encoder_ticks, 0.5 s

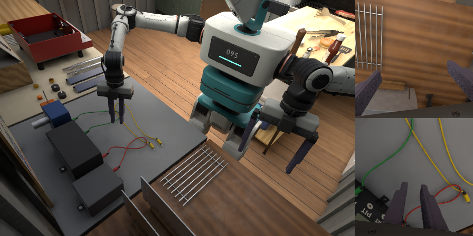R joints 98 55 -103 99 92 -71 8, 517 -266 91, 17 12 -98, -58 81 -1, 25. L joints 141 59 -119 114 -72 89 -120, 425 291 268, 21 4 -98, -17 98 0, 128. Torso joints 381. Base. Camera 895 289 775, -58 -39 -71, -63 77 9
3163,2678,879,3177,3089,1239,2137,25,3655,2722,692,3351,1232,3061,679,128,381,0,0,2048

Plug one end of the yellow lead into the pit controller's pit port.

3148,2582,881,3289,3098,1263,2022,25,3656,2721,693,3348,1234,3064,677,128,379,0,0,2048
